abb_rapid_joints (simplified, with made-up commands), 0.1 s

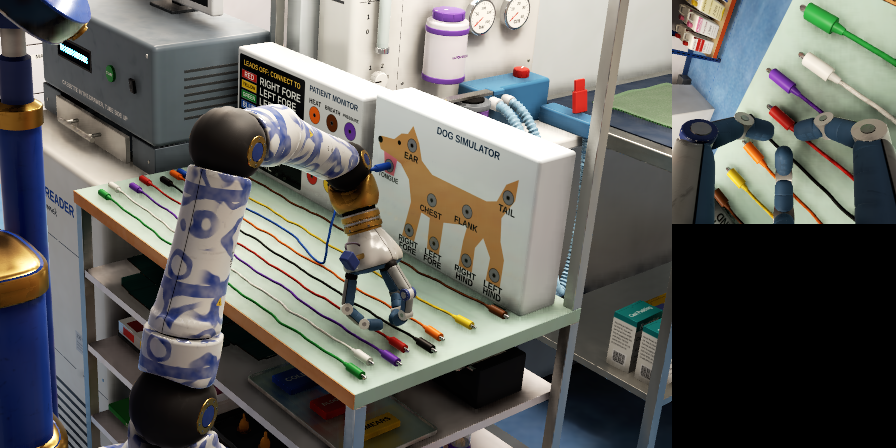R joints -26 14 -4 103 -28 75 -60, 454 36 30, 2 -50 -86, -4 86 -51, 22, tips 0 -19 133, 17 9 133, -16 9 132. Torso joints 369. Base. Camera -536 -1068 842, 57 72 -40, 80 -60 5
MoveAbsJ [-25.9,14.4,-3.9,103.4,-28.4,75.4,-60.2], v10, fine, tool0;
g_MoveTo 22.0;
Set_thumb [0.0,-19.2,132.9];
Set_index [16.8,9.4,132.6];
Set_middle [-16.2,9.2,132.3];
Set_torso [368.8];
Set_base [0.0,0.0,0.0];

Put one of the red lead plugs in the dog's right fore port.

MoveAbsJ [-25.3,15.3,-4.2,105.7,-28.9,72.2,-59.3], v150, fine, tool0;
Set_thumb [0.0,-19.3,133.0];
Set_index [16.3,9.8,132.8];
Set_middle [-16.8,9.5,132.8];
